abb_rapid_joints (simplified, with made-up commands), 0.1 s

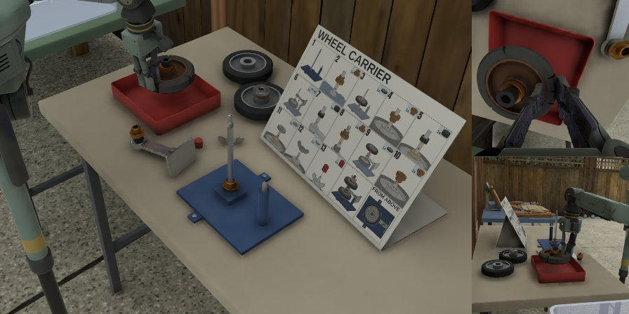R joints -47 100 70 131 74 97 9, 562 -122 99, 9 -1 -100, -99 10 -9, 21. Torso joints 567. Base. Camera -391 -926 915, 65 38 -66, 51 -86 0
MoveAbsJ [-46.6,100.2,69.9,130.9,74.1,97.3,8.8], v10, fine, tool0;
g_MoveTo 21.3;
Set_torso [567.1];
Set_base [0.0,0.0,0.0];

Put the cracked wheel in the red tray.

MoveAbsJ [-46.7,99.3,71.1,131.9,75.5,96.2,8.3], v50, fine, tool0;
g_MoveTo 0.2;
Set_base [-0.1,0.1,0.0];
